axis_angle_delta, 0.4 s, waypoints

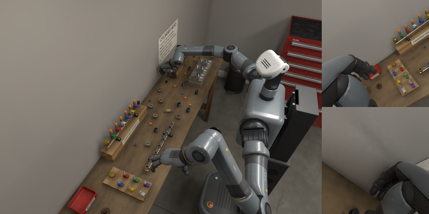R 708 -419 83, -1 -19 -98, 97 -23 4, 28, tips 17 25 123, 26 69 124, 6 69 124, -13 40 67. L 351 494 382, 0 0 -100, -100 0 0, 96, tips 17 13 122, 29 -106 123, 6 -107 125, -18 -107 121. Base. Camera 211 963 1194, 26 -66 -71, -93 -36 0

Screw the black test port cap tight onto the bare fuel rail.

right position: -0.3 -0.5 -6.7; rotation: -0.82 0.38 -0.43 12.2; gripper: 2.7; thumb: 0.0 0.0 0.0; index: 0.0 0.0 0.0; middle: 0.0 0.0 0.0; ring: 0.0 0.0 0.0
left position: 0.0 0.0 0.0
base: 0.0 0.0 0.0
